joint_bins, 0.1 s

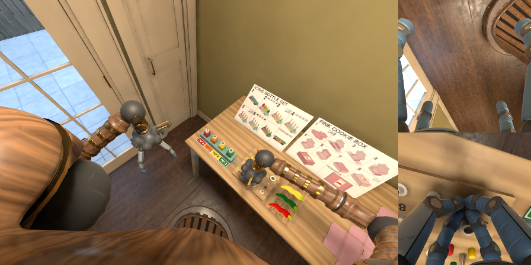R joints 66 54 -123 118 43 -83 35, 449 -183 36, 0 0 -100, 86 51 0, 8, tips 0 -13 180, 14 0 181, 0 15 180, -15 0 180. L joints -82 -52 78 147 58 -115 136, 365 340 268, -1 0 -100, 0 -100 0, 195, tips 0 110 179, 110 0 179, 0 -110 179, -110 0 179. Torso joints 522. Base. Camera 102 21 935, 54 16 -83, 29 -96 0

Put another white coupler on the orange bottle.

128 128 128 128 128 128 128 0 128 131 127 125 128 126 128 125 126 129 128 126 128 128 128 128 128 128 128 255 128 128 128 128 128 128 128 128 128 128 128 128 128 128 128 128
